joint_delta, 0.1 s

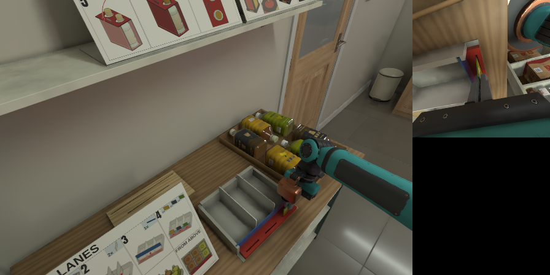R joints 43 -15 122 22 83 -117, 407 -211 66, 14 38 -92, -93 36 0, 1. Camera 392 309 769, 43 -65 -63, -86 -50 -7

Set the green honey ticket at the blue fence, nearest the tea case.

R500501504500494498499
